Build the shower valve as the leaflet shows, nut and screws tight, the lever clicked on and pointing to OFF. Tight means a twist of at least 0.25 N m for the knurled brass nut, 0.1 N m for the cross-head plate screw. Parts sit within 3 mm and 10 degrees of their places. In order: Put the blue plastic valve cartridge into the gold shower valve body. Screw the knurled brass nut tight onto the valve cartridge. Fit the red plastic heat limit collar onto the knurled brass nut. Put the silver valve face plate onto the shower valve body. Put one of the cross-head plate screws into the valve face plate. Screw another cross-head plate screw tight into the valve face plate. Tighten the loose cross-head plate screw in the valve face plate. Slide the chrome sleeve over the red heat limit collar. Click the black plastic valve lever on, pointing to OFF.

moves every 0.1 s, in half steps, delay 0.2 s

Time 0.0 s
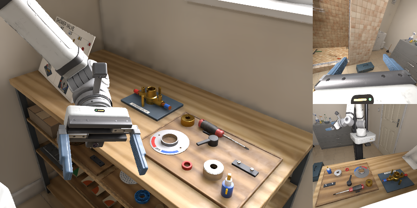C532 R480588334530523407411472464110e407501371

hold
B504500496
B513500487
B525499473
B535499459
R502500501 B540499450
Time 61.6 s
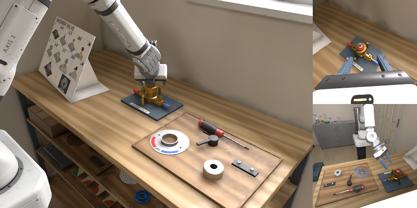C532 R493634496505573569600498494072e444519420

R528540396
R527540402500498500500
R525536409
R521530419502500500500
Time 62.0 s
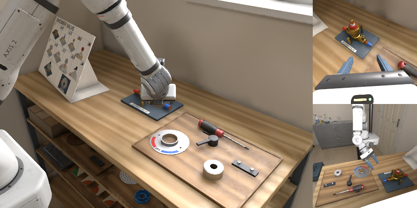C532 R499642474503573569600499497072e452521410

R520526429
R517522442500502500500
R513518456500504500500
R508514467500506502500
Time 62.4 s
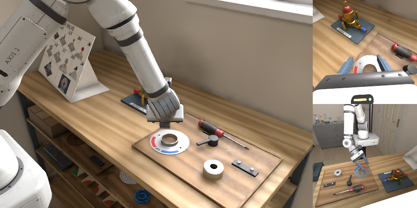C532 R504649456503572570600499497072e460524401

R508510475
R503504486500502500500
hold
hold
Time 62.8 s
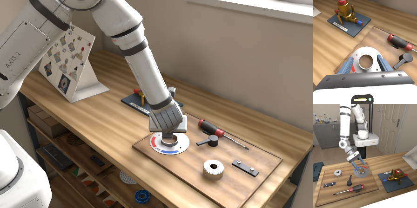C532 R507652448504572569600500494072e463526397

R501502502
R502514509
R502526515
R501534513
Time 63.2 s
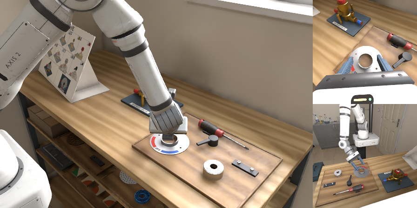C532 R507652448505572570600500494072e463526397

R500532506
R500526500500502502500
R500518500
R498510500500500500500
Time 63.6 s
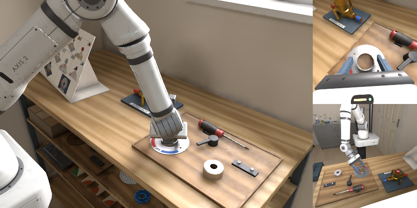C532 R507660450505572569600500493072e467532400

hold
R500500500
hold
R500500500500500500460
R500500500500500500460
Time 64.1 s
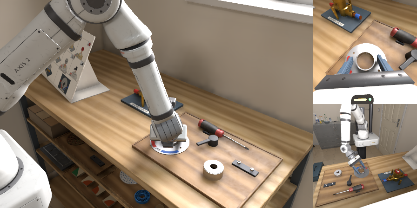C532 R507661450505572569600500493072e468533400

R500500500500500500460
R500500500500500500460
R500498500500500500460
R500498500500500500490
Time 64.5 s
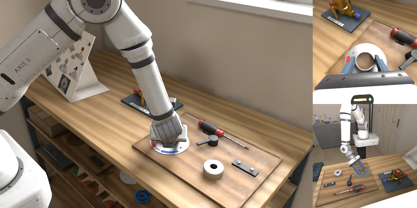C532 R507661450505572569600500493059e468533400

R500494500500500500490
R500474502500500498490
R496448507
R489430534499498496500
R482422563500496494500
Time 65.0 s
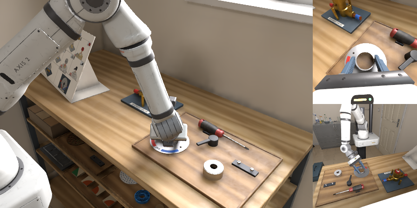C532 R507659450505572569600500493058e467531400

R476422589499496496500
R473426598500496498500
R474432603501498496500
R473434607503500497500
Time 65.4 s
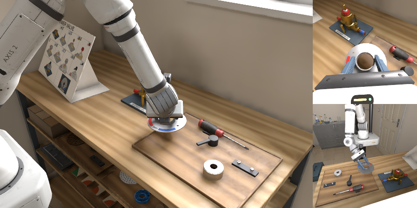C532 R503642465506572569600497495058e452519406

R471438608
R470440610504500499500
R472450611506500500500
R472460611506502501500
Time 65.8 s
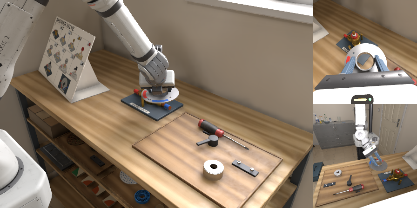C532 R498630485507572569600495496058e443516412

R473486600503502503500
R476512587500502506500
R484540556498502508500
R493558529496502507500
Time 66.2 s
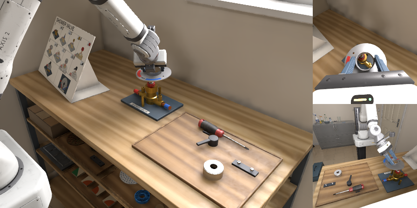C532 R492622508507570571600496495058e438516421

R498560508
R500552500
R500538498
R500524498
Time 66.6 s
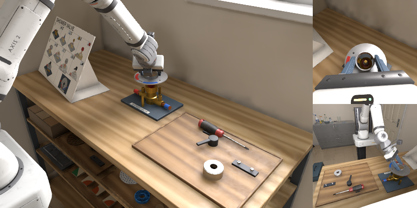C532 R489633516504572569600500494058e441523429

R499512498
hold
hold
R500498500
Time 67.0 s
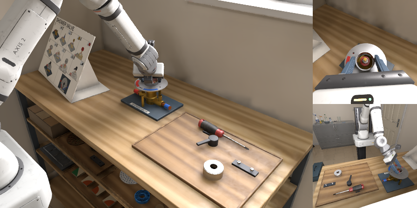C532 R490639516504572570600500494058e444526431

hold
R502498500
R501500502
R501504502
R500508500
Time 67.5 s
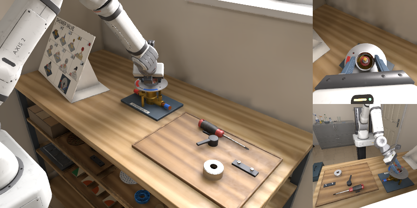C532 R490639516504572570600500494058e444526431

R500510500
R500510498
R500510500
R500510500
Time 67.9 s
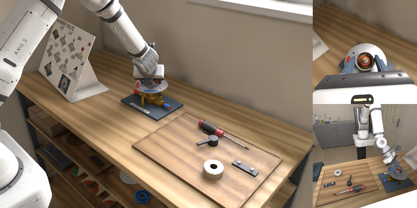C532 R490642516504572570600500494058e445528432

R500510500
R500510500
R500510498
R500510500
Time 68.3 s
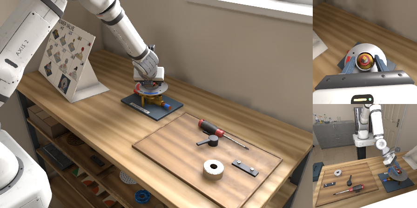C532 R490644516504572570600500494058e445529433

R500510500
R500510500
R499510498
R499508498
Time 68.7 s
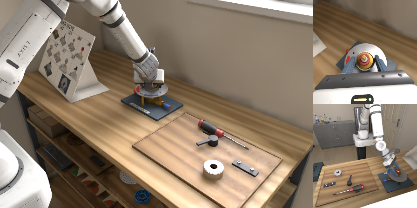C532 R490646516504572570600500494058e446530434

R500506500
R500506500
R500504500
hold
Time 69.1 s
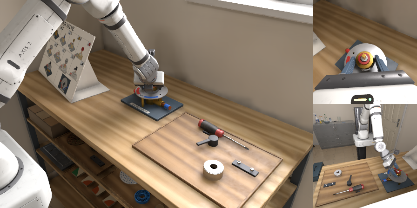C532 R490648516504572570600500494058e447531435

hold
R500502500500500500512
hold
hold
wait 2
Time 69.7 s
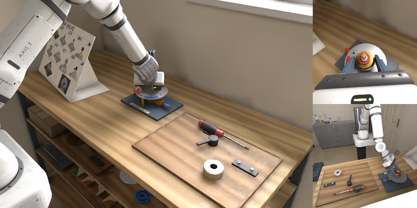C532 R490648516504572570600500494060e447532435

hold
R499488496
R499464489
R499436479
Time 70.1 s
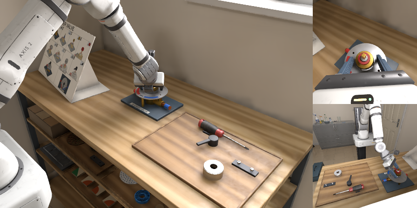C532 R490648516504572570600500494070e447531435

R502414468
R517422451499490487500
R543448428495472470500
R557478420491452454500
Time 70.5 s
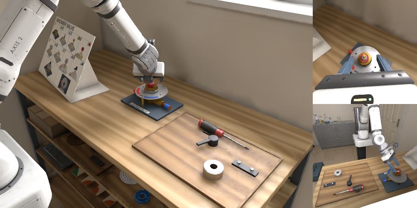C532 R490634511505571570600499494070e443524429

R559494422489438446500
R555500427488430443500
R555504427485426445500
R555506427485426447500
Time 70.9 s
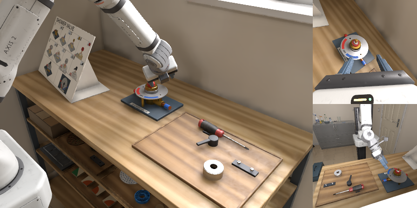C532 R502630495504574567589466531070e445519418

R553508429485426447500
R553508431486424449500
R553510431486424451500
R555510429483424452500
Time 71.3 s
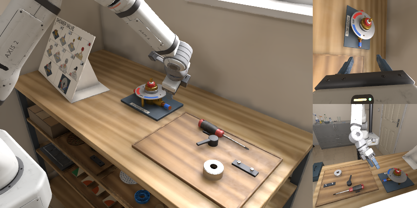C532 R515631478498580559532444577070e453522411

R553510429483422454500
R553508431482420458500
R553510431481420460500
R553510431481420462500
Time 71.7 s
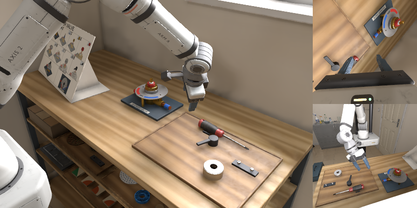C532 R526633462495588547466454582070e459526407

R551510430480420466500
R553510429477420469500
R553510429476418471500
R553508431475420475500
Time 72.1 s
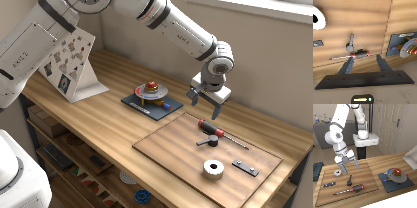C532 R538636447494595531416478550070e465531404

R550508432476422482500
R547506436475430485500
R546506439476438488500
R540506446482452491500
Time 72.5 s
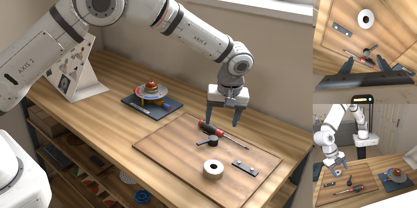C532 R547637434495599514400495504070e469535403

R537506452487468495500
R531504460493484496500
R524502471497496495500
R515502483499500498500
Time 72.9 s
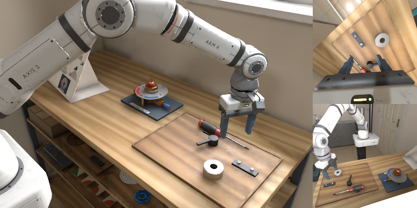C532 R557638422499600501404499472070e474541401

R506500493
hold
hold
hold
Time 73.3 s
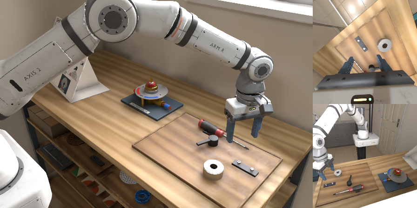C532 R559639420500600500404500472070e475542400

hold
R500516498500482500460
R502534499500462500460
R503550497498442500460
R503554497498428500500
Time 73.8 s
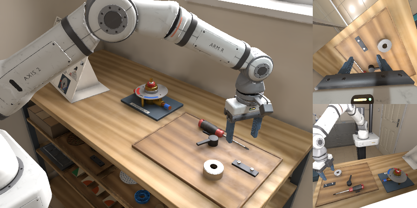C532 R558640420500600500405500467070e476543400

R503552497500424498460
R503548497500430498500
R500542498500442498500
R500538500500456500500
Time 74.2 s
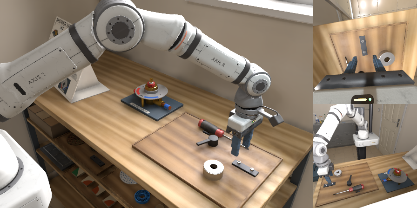C532 R559651419500600500432500427042e479548400

R500534500500474500500
R502528500
R500516500
hold
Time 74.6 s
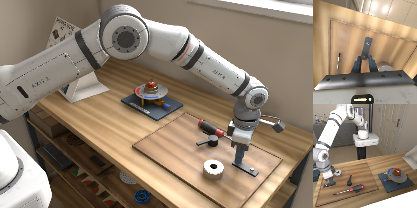C532 R559660419500600500460500408020e481553401

hold
hold
hold
R502498500498500500500
R504498501
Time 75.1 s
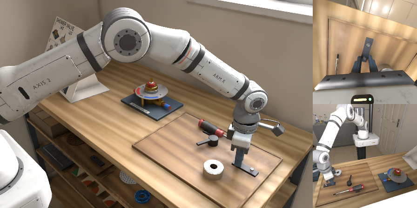C532 R559661419500600500460500408020e482554401

hold
hold
hold
R500500500500500498479
hold
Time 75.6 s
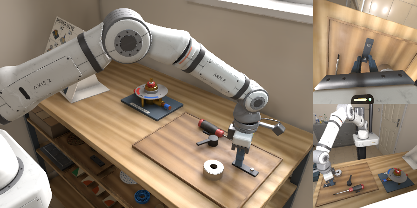C532 R560661419500600500460500408020e482554401

hold
hold
hold
hold
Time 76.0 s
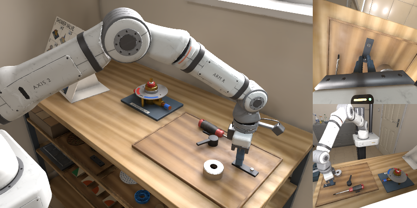C532 R560661419501600500460500408010e482554401

R498486501
R495462505
R482446524500494500500
R462446554500486502500
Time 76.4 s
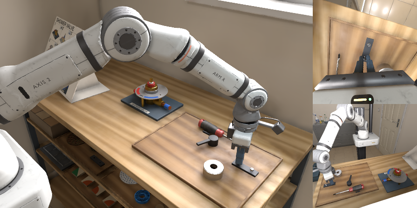C532 R560659420501600500460500408009e481553401

R443454580498476501500
R433460594497470503500
R428466597499468504500
R429472600501468504500
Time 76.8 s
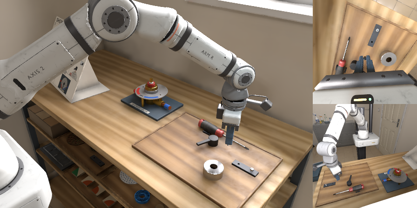C532 R549648435500600499475499403009e473542409

R429476600501468504500
R427478599500468502500
R429478602500466500500
R427478601500466500500
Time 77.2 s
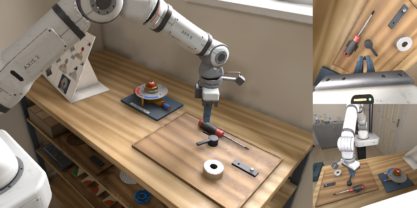C532 R536643453498600498496498400009e466537416

R429478600502466500500
R429478600502466500500
R429480600502468499500
R432484598502468499500
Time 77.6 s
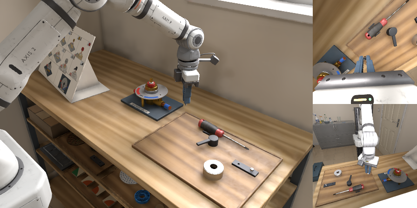C532 R520638475499600498521498402009e457533426

R435488593502470499500
R442494584502474499500
R449504572502478499500
R459518558502484500500
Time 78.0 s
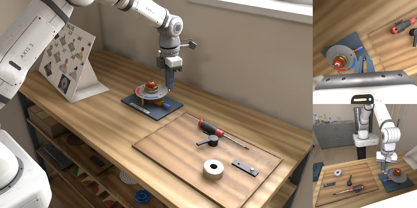C532 R505635497501600499544499410009e447533437

R474532539500490502500
R489542518
R497540503
R500530498
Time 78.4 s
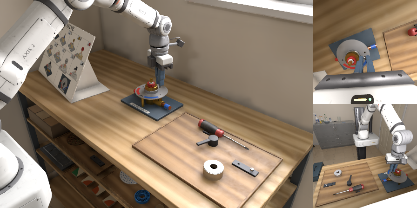C532 R499641506500600499552499414009e446538443

R500518498
R500508500
hold
hold
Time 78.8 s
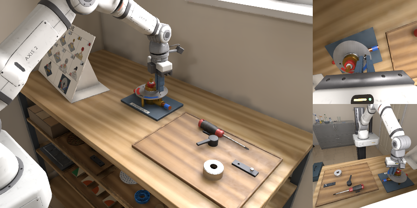C532 R499646506500600499552499414009e447540444

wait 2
R500500498
R502500499
R502502499
R502506499
R500510498
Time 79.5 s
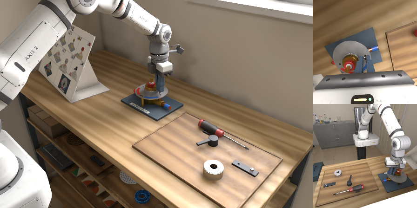C532 R499646506500600500552499414009e447540444

R500512500
R500512500
R500510500
R500508500
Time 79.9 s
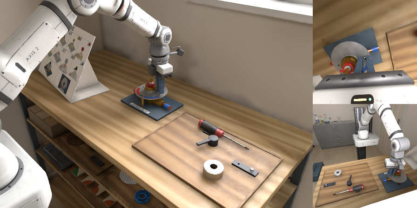C532 R499648506500600499552499414009e447541444

R500506500
R498506500
R498508500
hold
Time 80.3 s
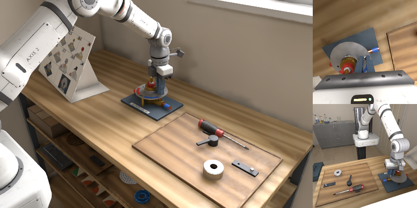C532 R499649506500600500552500414009e448542445

hold
R500504500500530500500
R500500500502562500500
R500500500501590502500
R500500500501608502500
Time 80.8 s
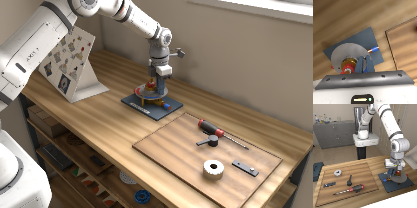C532 R499649506501600500539499408009e447542445

R500500500501616502500
R500500500502616500500
R500500500500616500500
R500500500500618502500
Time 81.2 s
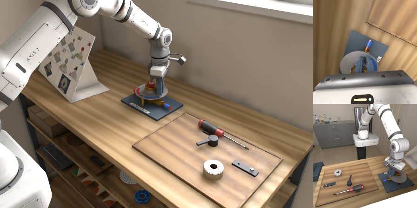C532 R499649506500600500463500407009e448542445

R500500502501618502500
R500500502502618500500
R500500502502616500500
R501500502502616500500
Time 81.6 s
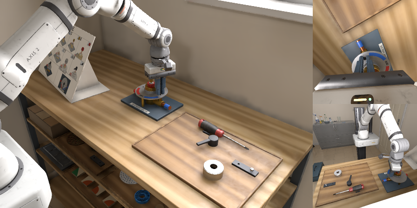C532 R499649505500600499405500468009e448542445

R501500502501618502500
R501500502501618502500
R502500500502618500500
R502500500502616500500
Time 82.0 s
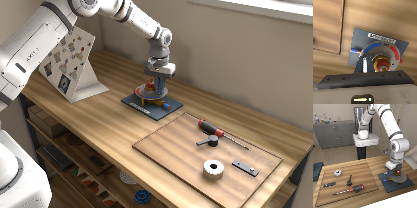C532 R499649505499600499420500560009e448542445

R502500500502616500500
R502500500502618500500
R502500500502618500500
R502500499502616500500
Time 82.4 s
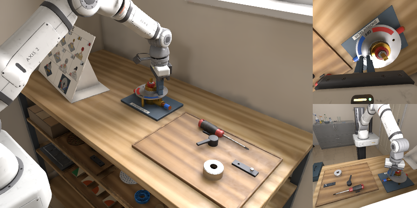C532 R499649506500600500482500598009e448542445

R502500499502616500500
R502500499502618500500
R502500499502618500500
R502500499500618502500
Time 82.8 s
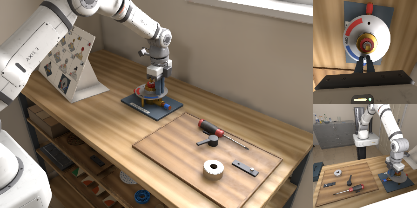C532 R499650506500600501563500578009e447541445

R502500499500616502500
R502500499500612500500
R500500498500596500500
R500500498502572500500
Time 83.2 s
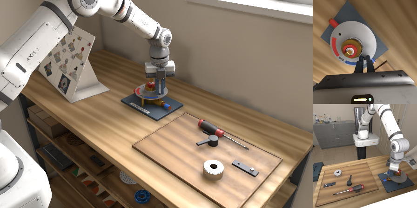C532 R499650506500600500600500503009e447542445

R500500498500540500500
R500500498500514500500
hold
hold
